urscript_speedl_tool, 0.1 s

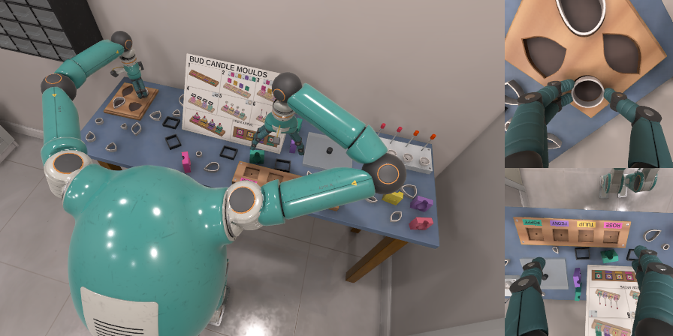R 96 718 557, 0 100 0, -98 0 18, 126, tips 0 -75 146, 12 74 147, -12 74 147. L -456 891 988, 1 100 1, -42 -1 91, 42, tips 0 30 145, 12 -28 147, -12 -30 147. Base. Camera 929, 2 83 56, 100 -3 0

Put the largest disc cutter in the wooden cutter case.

speedl(in_tool([0.000, 0.000, 0.000, 0.00, 0.00, 0.00]), a=5) # right
rq_move(0) # right
set_thumb([0.000, 0.000, 0.000]) # right
set_index([0.000, 0.000, 0.000]) # right
set_middle([0.000, 0.000, 0.000]) # right
speedl(in_tool([0.000, 0.000, -0.004, 0.00, 0.00, 0.00]), a=5) # left
rq_move(164) # left
set_thumb([0.000, 0.019, 0.001]) # left
set_index([0.000, -0.021, 0.000]) # left
set_middle([0.000, -0.021, 0.000]) # left
set_base([0.000, 0.000, 0.00])
